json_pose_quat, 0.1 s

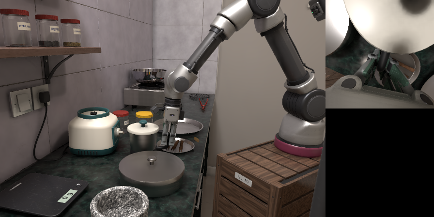R 534 372 63, 4 8 -100, 87 -50 0, 11. Camera -237 871 435, 83 -51 -25, -52 -86 2
{"arm": {"position": [0.534, 0.372, 0.063], "rotation": [0.025, -0.864, -0.501, -0.040], "gripper": 0.011}}

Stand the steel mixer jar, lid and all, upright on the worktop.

{"arm": {"position": [0.535, 0.372, 0.062], "rotation": [0.024, -0.865, -0.501, -0.036], "gripper": 0.045}}
